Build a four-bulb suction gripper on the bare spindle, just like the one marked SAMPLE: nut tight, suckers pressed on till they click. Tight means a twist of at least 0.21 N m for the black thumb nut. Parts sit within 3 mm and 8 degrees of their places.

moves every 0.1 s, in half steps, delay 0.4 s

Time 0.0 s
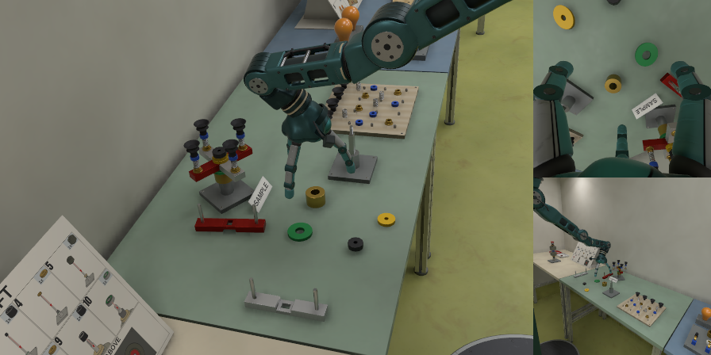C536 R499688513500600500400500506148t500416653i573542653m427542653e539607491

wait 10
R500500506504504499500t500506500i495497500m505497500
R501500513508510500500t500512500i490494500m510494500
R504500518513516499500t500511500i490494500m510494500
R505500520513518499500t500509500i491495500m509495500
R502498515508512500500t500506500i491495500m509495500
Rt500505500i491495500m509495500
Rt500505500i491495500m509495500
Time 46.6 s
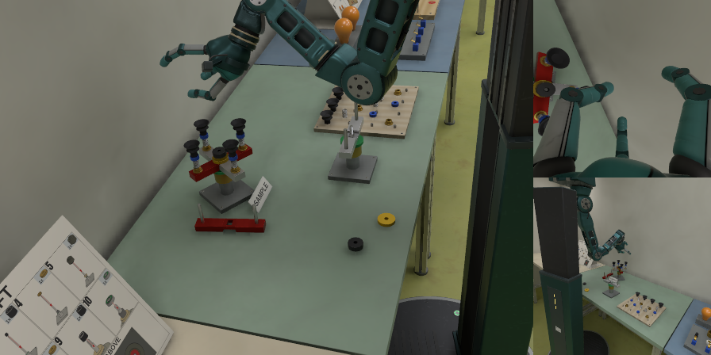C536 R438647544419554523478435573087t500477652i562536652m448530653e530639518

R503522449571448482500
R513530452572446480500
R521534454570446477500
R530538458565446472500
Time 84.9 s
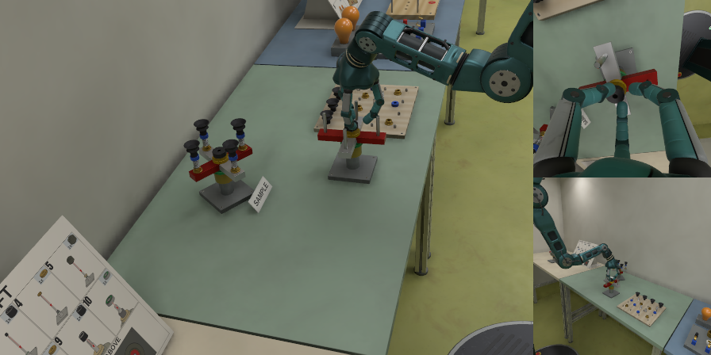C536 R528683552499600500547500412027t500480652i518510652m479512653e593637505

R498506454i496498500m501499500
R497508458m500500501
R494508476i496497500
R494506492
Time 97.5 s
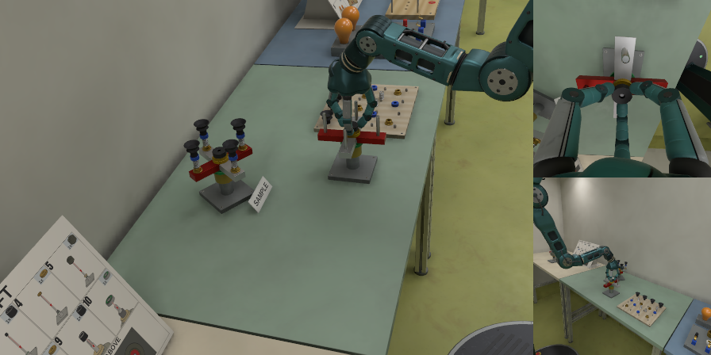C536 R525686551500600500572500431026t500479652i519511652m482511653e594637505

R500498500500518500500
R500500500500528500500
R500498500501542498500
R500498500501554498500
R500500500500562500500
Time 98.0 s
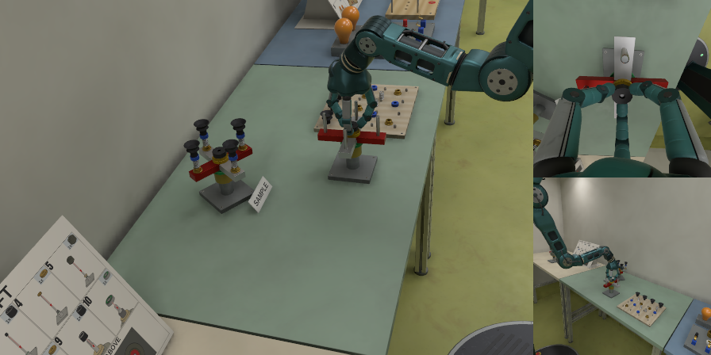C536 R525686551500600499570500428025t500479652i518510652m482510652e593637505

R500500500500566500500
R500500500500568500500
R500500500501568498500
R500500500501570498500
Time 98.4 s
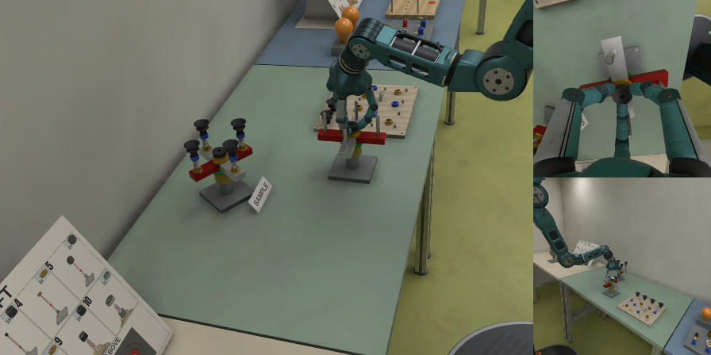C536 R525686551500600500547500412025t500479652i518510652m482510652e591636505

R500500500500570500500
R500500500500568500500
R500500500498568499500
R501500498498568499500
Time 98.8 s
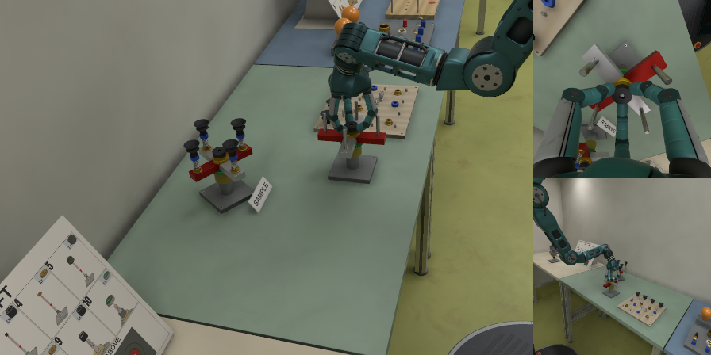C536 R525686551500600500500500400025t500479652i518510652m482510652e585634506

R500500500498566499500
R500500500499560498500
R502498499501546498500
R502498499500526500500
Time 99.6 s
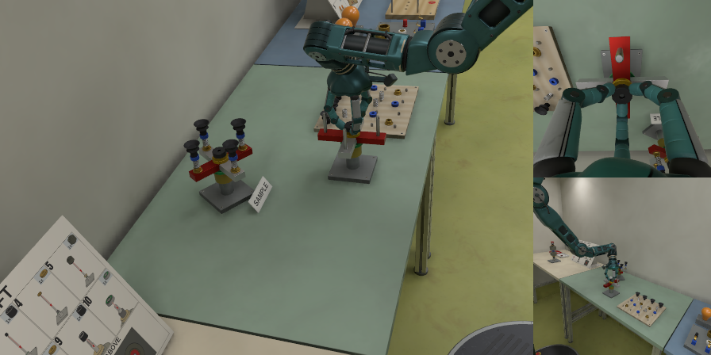C536 R525686551500600500422500438024t500479652i518510652m482510652e571624513

R500500500498510499500
hold
hold
Rt500518492i480488488m522487487
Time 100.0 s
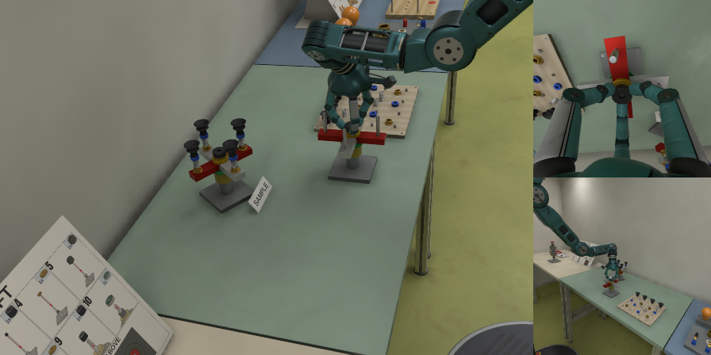C536 R525686551500600500417500444024t500479652i518510652m482510652e570623513

Rt500506498i493496497m508495497
Rt500499500i501500500m499500500
Rt500499500
Rt500499500i501501500m499501500
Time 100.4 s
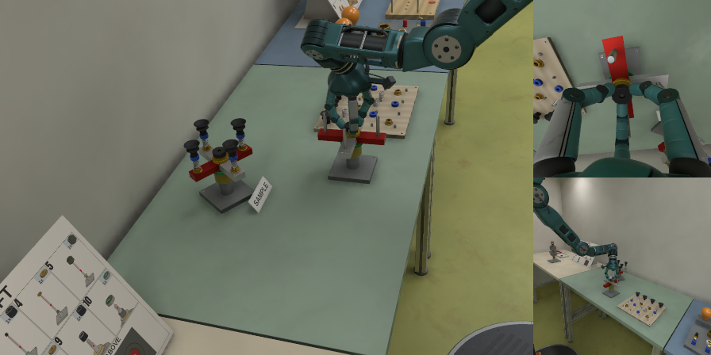C536 R525686551500600500416500446025t500479652i518511652m482510653e569622514

Rt500498500i501501500m499501500
Rt500497499i502501499m498501499
hold
R500498500t500500499i501501500
Rt500500501m498501500
Rt500500501i501501501
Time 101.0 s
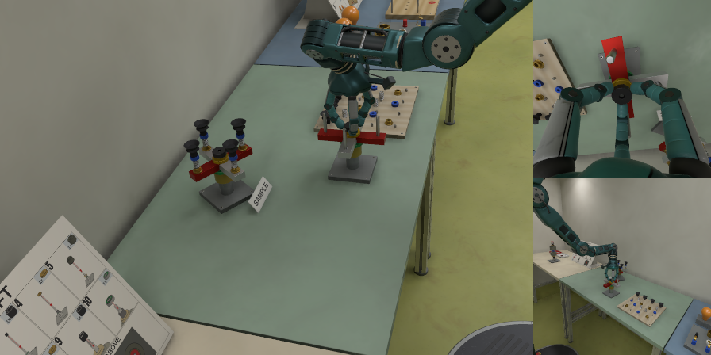C536 R525686551500600500415500447031t500476653i520512652m480512653e569622514

hold
hold
hold
R502498501500482500500m501499500
R502494501500462500500
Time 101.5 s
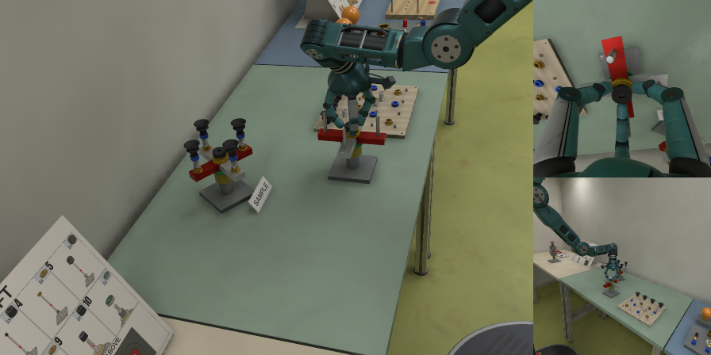C536 R525686551500600500415500447035t500474653i522513652m477513652e569622514

R501490498500444500500
R498486499502432501500
R500480500502426501500
R502474501500432500500
R502468501500456500500
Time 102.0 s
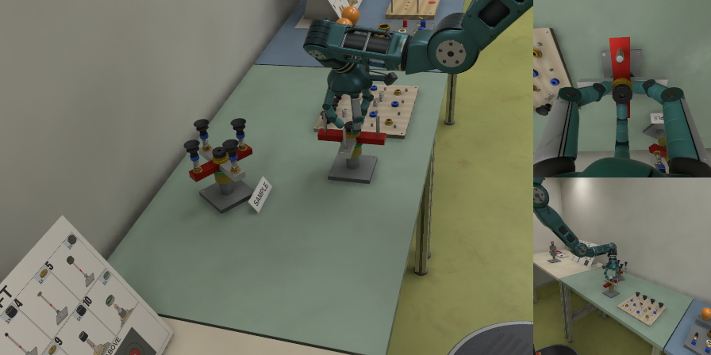C536 R525685551500600499426500433035t500474653i522513652m478513652e571624513

R501464498499482502500
R507454481499486502500
R514444462500476500500
R525442438500462500500
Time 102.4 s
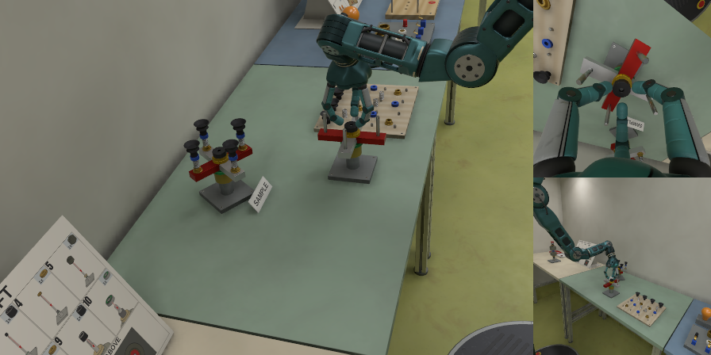C536 R525680551501600500467500406035t500474653i522513652m478513652e578630508

R532448419500452500500
R536458410501444498500
R537466408501442498500
R533476416498446499500
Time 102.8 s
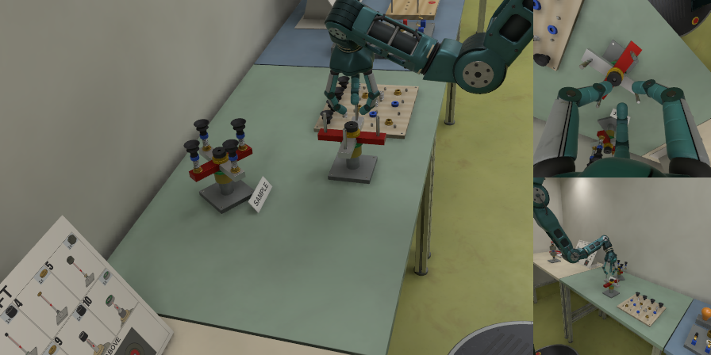C536 R527670546500600500482500402035t500474653i522513652m478513652e581632506

R528484427498452499500
R521494444498464499500
R516500463498476499500
R507502481498488499500
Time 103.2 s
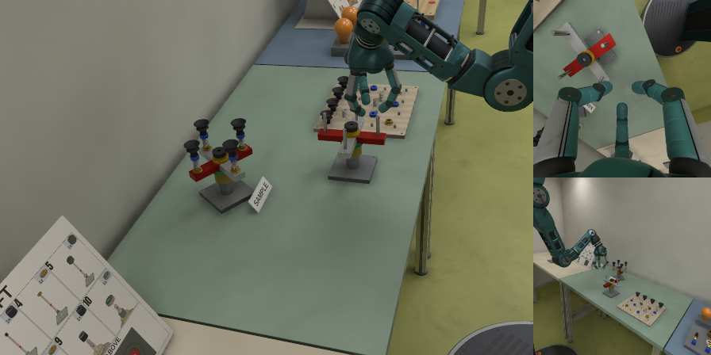C536 R534661527500600501522501403034t500474653i522513652m478513652e591638497

hold
R500502500
hold
hold
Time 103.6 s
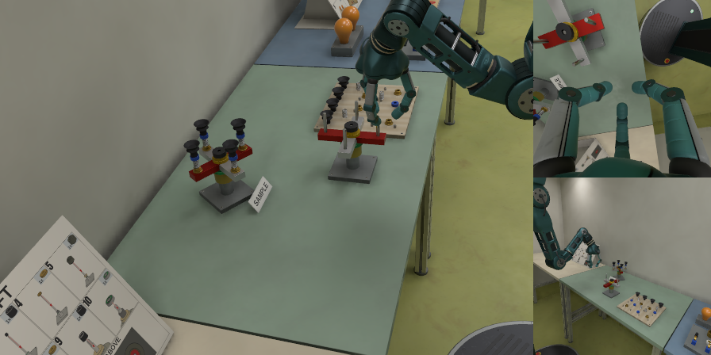C536 R538660516500600500545500411034t500474653i522513652m478513652e599640493

hold
B502500498
B506500490
B513500478
B521499467
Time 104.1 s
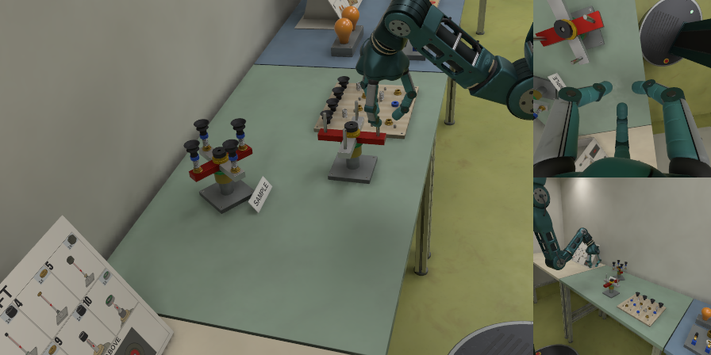C536 R538660516500600500545500411034t500474653i522513652m478513652e600640493

B528499456
R498502508 B534498448
B540498439
B544497433
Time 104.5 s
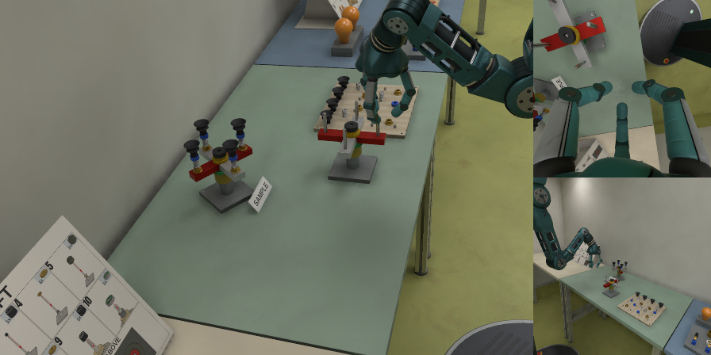C536 R538660520500600500542500409034t500474653i522513652m478513652e598640496

B547497427
R501500502 B550497423
B552496421
B552496419
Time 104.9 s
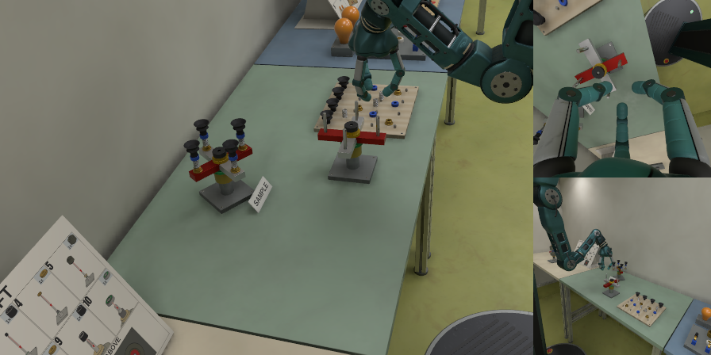C536 R537660546500600500528500404034t500474653i522513652m478513652e593640512

R501500502 B551496421
B549496424
B547497428
B543497435
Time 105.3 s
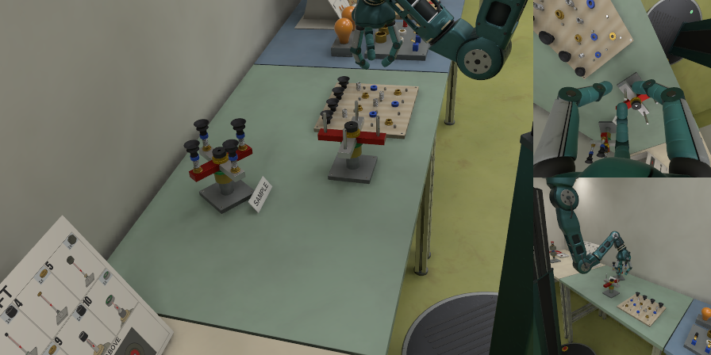C536 R543660582500600500506500400034t500474653i522513652m478513652e590640537

B538497441
B533498449
B527498461
R499498496 B520499471
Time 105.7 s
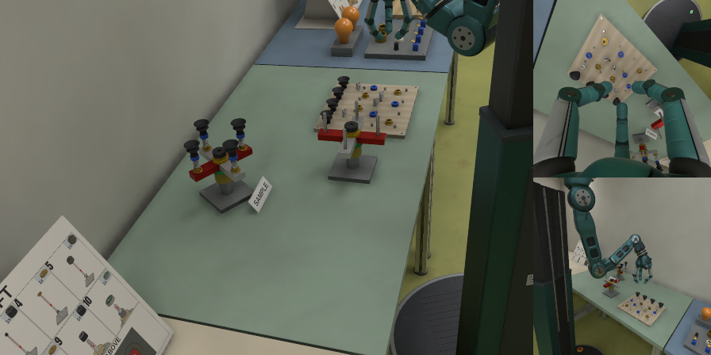C536 R558660618500600500483500401034t500474653i522513652m478513652e593640562

B513499481
B505499491
R497498495
hold
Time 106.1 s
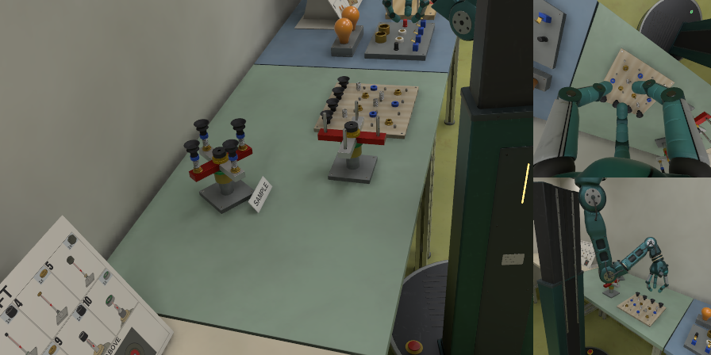C536 R572660639500600500468500405034t500474653i522513652m478513652e598640579

hold
hold
hold
R493502486500494500500t500501500i499500500 B500500500
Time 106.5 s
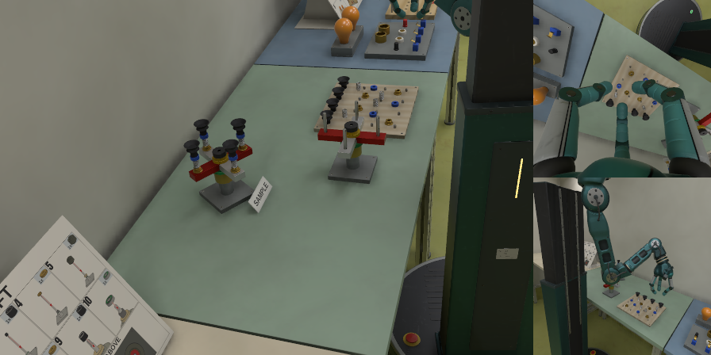C536 R575660643500600500465500406034t500474653i522513652m478513652e600640582

R486506467500488500500
R478516444500480500500
R469528430500472500500
R464538418500468500500
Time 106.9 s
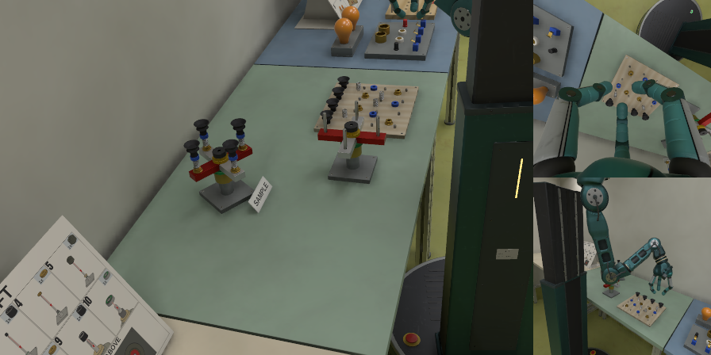C536 R575660643500600500465500406034t500474653i522513652m478513652e600640582

R461546413500466500500
R462554411499466502500
R463560414498466501500
R464566418498468501500
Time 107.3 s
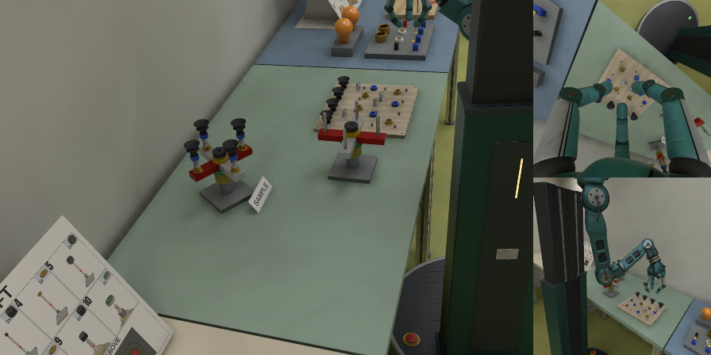C536 R570663633500600500478500402033t500475653i522513652m478513652e603642574

R465570422498470501500
R469578430499472502500
R473586437499476502500
R479586453498484501500
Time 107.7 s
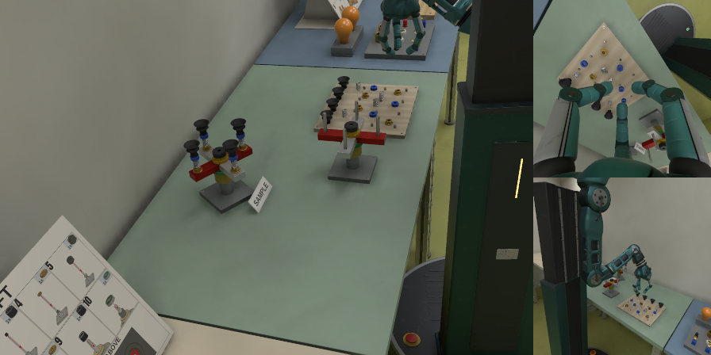C536 R562674614501600500503500400033t500475653i522513652m478513652e614642564

R485580469498490501500
R493564486499494502500
R497544495
R500522500
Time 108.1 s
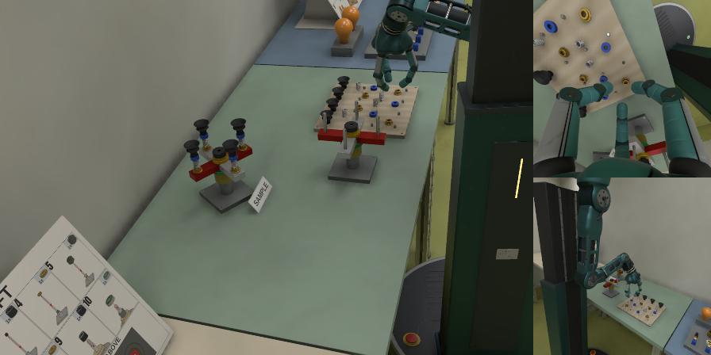C536 R555691599501600501524501403033t500475653i522512652m478513652e621642562

hold
hold
R500500500
R500502500t500503500i498499500m502499500
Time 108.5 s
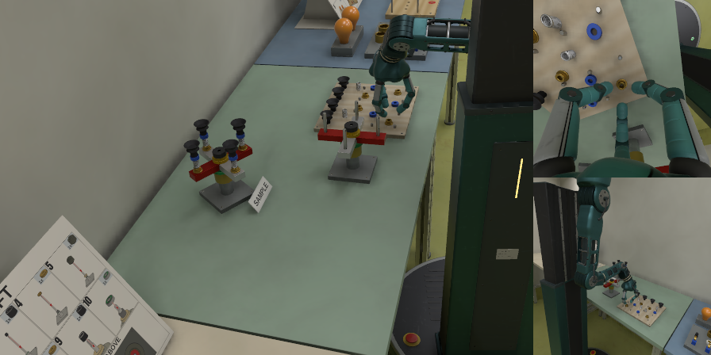C536 R553704595500600500529500404033t500475653i522513652m478513652e622642563

R498510499t500509500i493496500m507496500
R498520499t500511500i490494500m510494500
R498526499t500503499i496498499m504498499
R498526499t500502500i499499500m501500500
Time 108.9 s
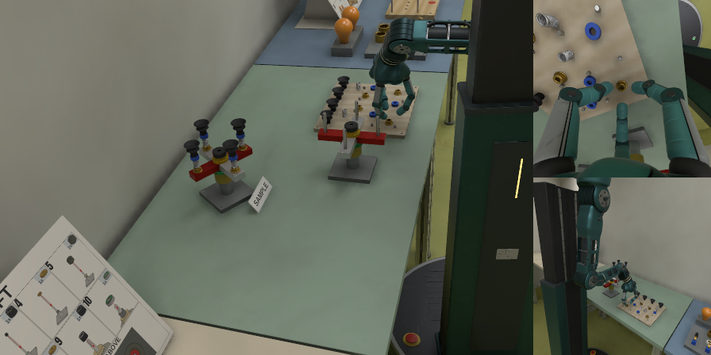C536 R553705595500600500529500404033t500475653i522512652m478513652e622642563

R498520499i499500500m501500500
R498512499t500505499i495497499m505497499
Rt500502500i499499500m501499500
Ri499499500m501500500
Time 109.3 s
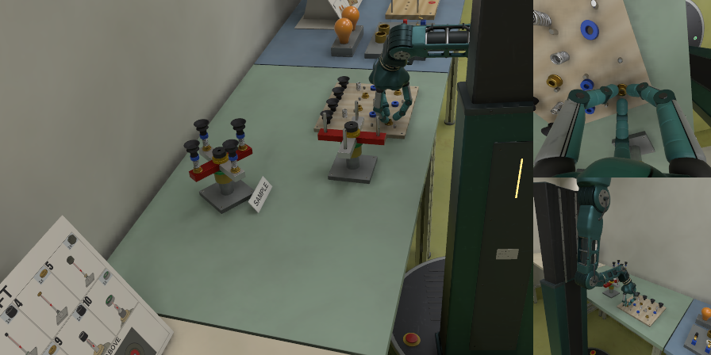C536 R553710595500600500529500404016t500484652i514508652m486508652e622642563

Rt500504498i495497497m504497497
Rt500505497i493496496m506496496
R502502501498500499500t500506498m507496497
Rt500505498
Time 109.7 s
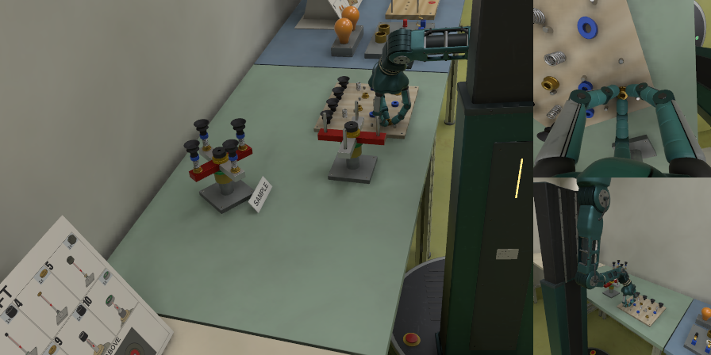C536 R553712595500600500529500404014t500486652i513508652m486508652e621642564

hold
hold
R500498500
R500494500
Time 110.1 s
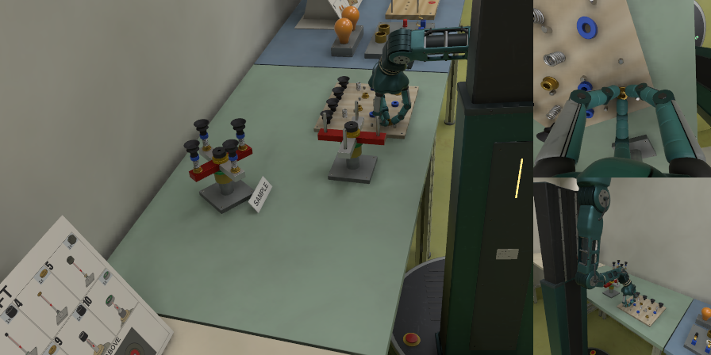C536 R553712595500600500529500404011t500487652i512507652m487507652e621642563

R500488500
R500484500
R500474500
R499462498
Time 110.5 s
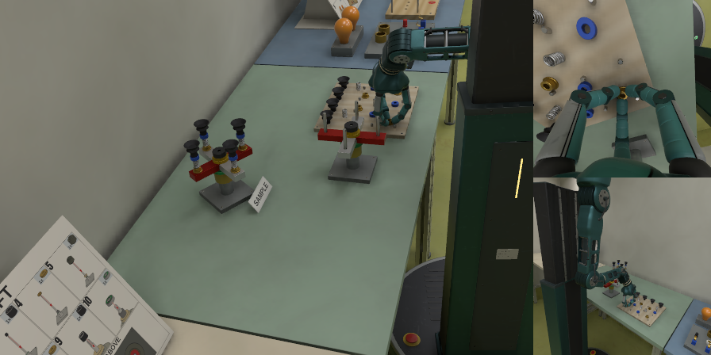C536 R553711595500600499529499404011t500487652i512507652m487507652e621642563

R494444492500496500500
R486426484500492500500
R477416471500488500500
R467412460500482500500
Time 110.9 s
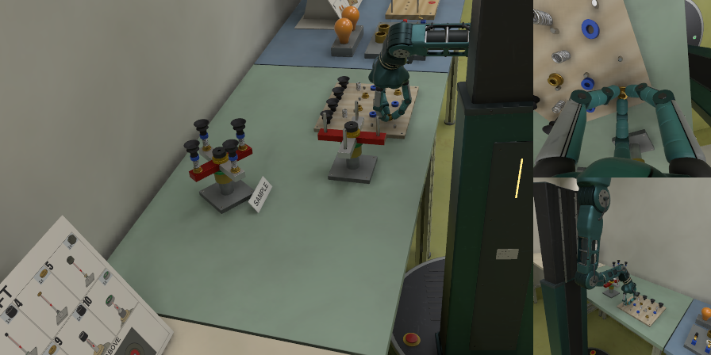C536 R553707595500600499529499404011t500487652i512507652m487507652e622642563

R459416450500478500500
R453424442500474500500
R449430435499472498500
R446438432499472498500
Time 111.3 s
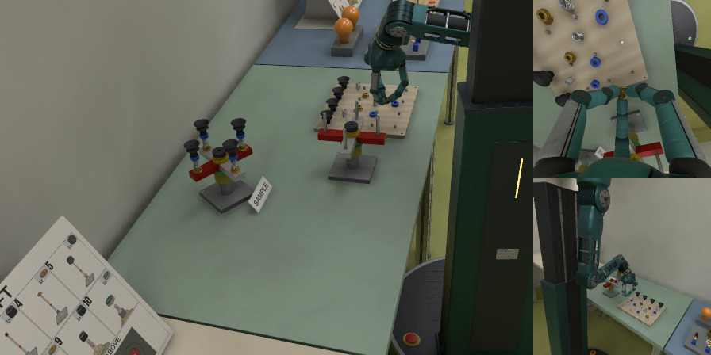C536 R549691590499600500535500406011t500487652i512507652m487507652e621642564

R447448436498472499500
R455460443498474499500
R468480458498482499500
R480498474500490500500
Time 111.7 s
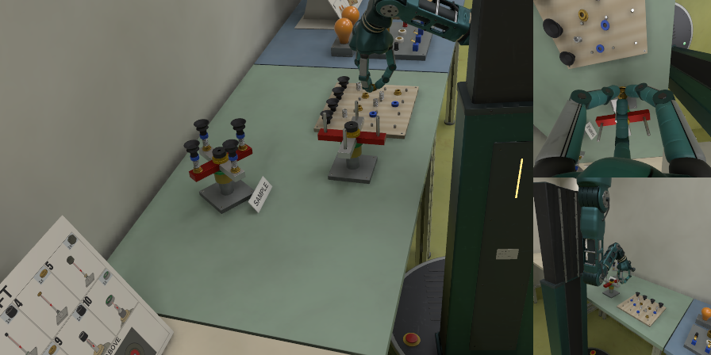C536 R539675578500600500552500415011t500487652i512507652m487507652e611642566

R490504489499494502500
hold
hold
R500510500
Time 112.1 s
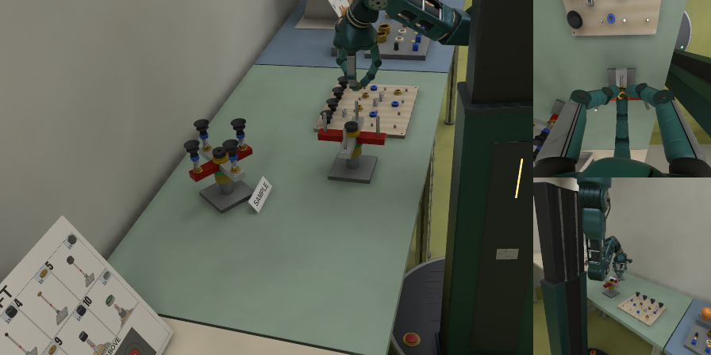C536 R530668567500600500565500424011t500487652i512507652m487507652e599642564

R501522498
R502528499i494497498
R502530501
R500524500
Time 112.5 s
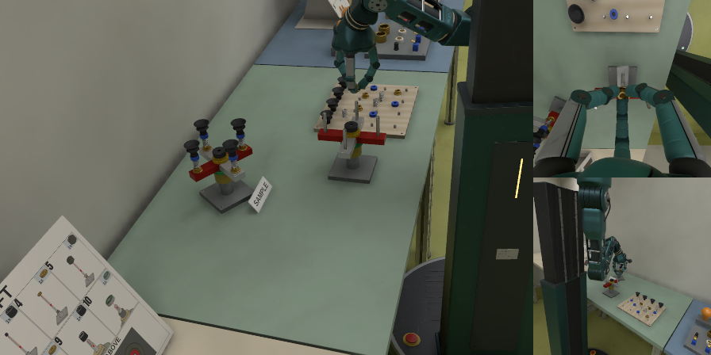C536 R529669567500600500567500426011t500487652i512507652m487507652e599642564

R500516500
R500512500
R500510500
R500506500
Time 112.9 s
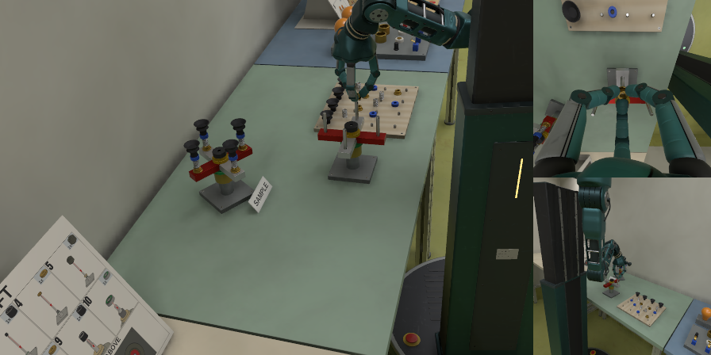C536 R530675566500600500567500426011t500487652i513507652m487507652e601642564

hold
hold
R500510500
R500520500
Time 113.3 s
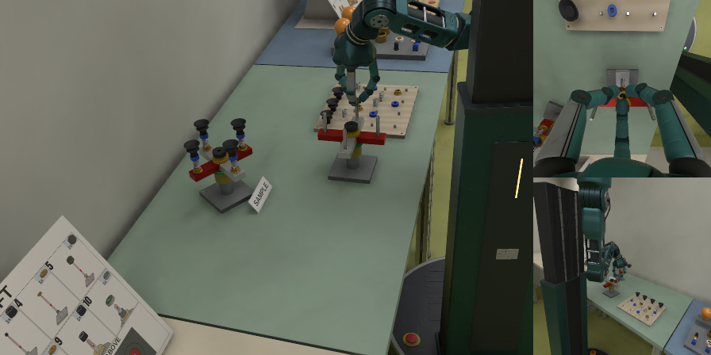C536 R529677566500600500567500426011t500487652i513507652m487507652e602642564

R500530500
R500534500
R500536500
R500536500
